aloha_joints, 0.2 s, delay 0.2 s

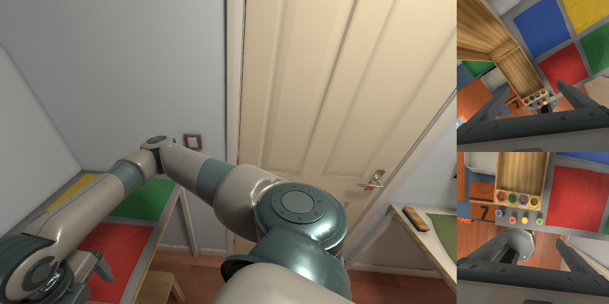R joints 78 21 -85 130 77 -97 85, 427 -23 173, 8 3 -100, 39 -92 0, 128. L joints 128 6 -143 78 -36 64 -141, 684 78 330, 0 0 -100, 0 -100 0, 128. Torso joints 905. Base. Head -62 35. Camera 99 -78 700, 38 -72 -58, -88 -47 0
[2.235, 0.100, -2.488, 1.355, -0.631, 1.110, -2.453, 1.00, 1.364, 0.358, -1.482, 2.266, 1.341, -1.698, 1.475, 1.00, 0.905, 0.000, 0.000, 0.000, -1.081, 0.612]

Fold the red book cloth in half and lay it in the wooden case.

[2.223, 0.092, -2.487, 1.332, -0.629, 1.120, -2.459, 1.00, 1.362, 0.367, -1.482, 2.258, 1.340, -1.693, 1.459, 1.00, 0.905, 0.011, -0.010, 0.000, -1.081, 0.612]
